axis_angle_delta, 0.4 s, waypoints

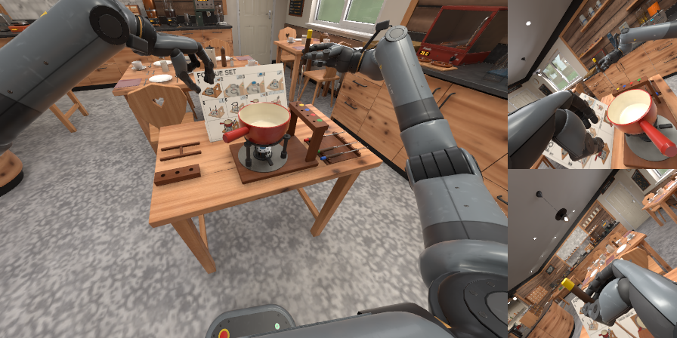R 754 -271 1156, 6 100 -7, 100 -6 0, 9, tips 16 32 123, 24 57 124, 6 57 125, -14 43 56. L 629 62 1125, 21 -27 -94, -61 72 -34, 26, tips 17 -25 123, 25 -68 125, 6 -68 124, -13 -40 67. Base. Camera 131 -11 1287, 70 -9 -71, -13 -99 0

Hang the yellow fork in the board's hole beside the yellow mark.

right position: 0.0 -0.1 -5.9; rotation: 0.27 0.96 -0.02 0.1; gripper: 0.0; thumb: 0.1 0.7 -0.2; index: 0.0 -0.4 -0.1; middle: 0.0 -0.4 -0.2; ring: 0.0 0.0 0.0
left position: 0.0 0.0 0.0; rotation: 0.43 0.86 0.26 0.1; gripper: 2.6; thumb: 0.0 0.0 0.0; index: 0.0 0.0 0.0; middle: 0.0 0.0 0.0; ring: 0.0 0.0 0.0
